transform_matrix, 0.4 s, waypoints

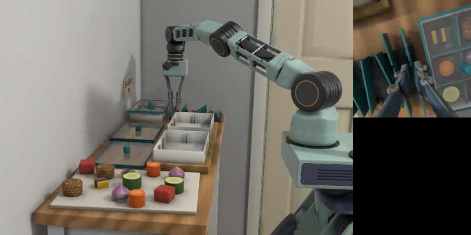R 464 -533 55, 1 1 -100, 100 -7 1, 13. Base. Camera 333 1314 459, 6 -97 -24, -100 -7 1
matrix: 0.072 0.997 0.007 0.464 0.997 -0.072 0.007 -0.533 0.008 0.006 -1.000 0.055; gripper: 0.013
base: 0.000 0.000 0.000

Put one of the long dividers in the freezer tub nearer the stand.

matrix: 0.072 0.997 0.007 0.465 0.997 -0.072 0.006 -0.533 0.006 0.007 -1.000 0.048
